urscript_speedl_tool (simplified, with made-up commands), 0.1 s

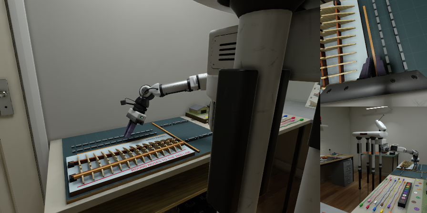R -158 324 768, -43 87 -26, -50 0 86, 14. Base. Camera 388, 0 24 97, 100 0 0

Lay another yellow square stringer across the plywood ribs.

speedl(in_tool([-0.046, -0.007, 0.084, 0.00, 0.00, 0.00]), a=5)
rq_move(222)
set_base([0.000, 0.000, 0.00])
